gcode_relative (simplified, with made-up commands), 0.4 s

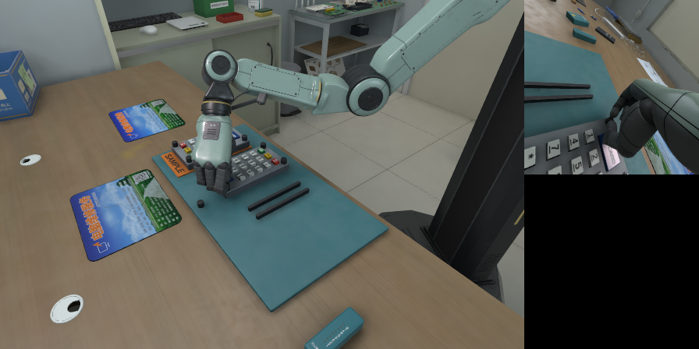R 703 132 38, 0 0 -100, 23 97 -1, 0, tips 22 42 128, 24 69 130, 8 52 88, -13 48 78. Base. Camera 656 705 522, -6 -78 -62, -100 9 -2

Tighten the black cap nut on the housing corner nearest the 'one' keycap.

G91 G1 X-0.4 Y-1.2 Z0.3 A-0.2 B-0.1 C-31.9 S0.0
M100 (thumb) 0.6 2.7 -0.8
M100 (index) 0.4 -2.8 -1.0
M100 (middle) 0.0 0.1 -2.4
M100 (ring) 0.0 1.3 -3.0
